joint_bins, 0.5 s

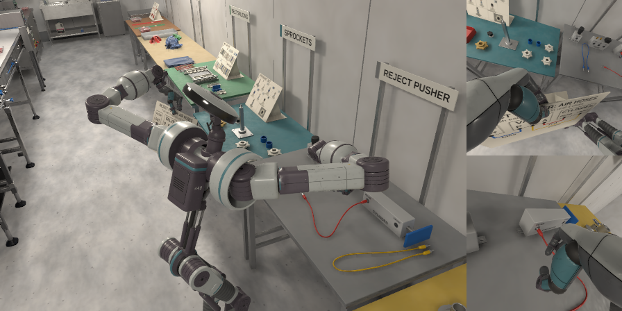R joints 120 50 -113 118 -113 102 -35, 625 -283 86, -2 3 -100, 23 -97 -3, 17, tips 24 32 133, 25 85 135, 9 54 93. L joints 83 119 -57 100 134 -89 6, 321 643 362, -42 -57 -71, -86 0 50, 0, tips 20 -48 152, 27 -65 154, 6 -66 154. Torso joints 486. Base. Camera -732 -1092 1240, 55 66 -51, 74 -67 -6

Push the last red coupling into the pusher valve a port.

133 118 115 169 83 104 84 38 128 128 128 128 128 128 128 128 128 128 128 129 128 128 127 128 0 128 128 128 128 128 128 128 128 128 127 128 128 128
